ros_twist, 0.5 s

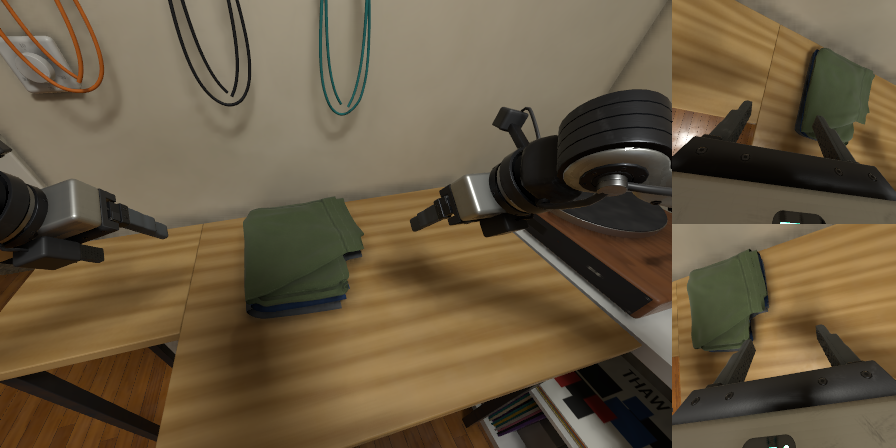R 415 -189 991, 54 20 -82, 23 -97 -8, 86. L 389 281 990, 54 -9 -84, 22 -95 24, 86. Base. Head -3 41. Camera 124 -4 1245, 75 -4 -66, -5 -100 0

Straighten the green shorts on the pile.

finished: true
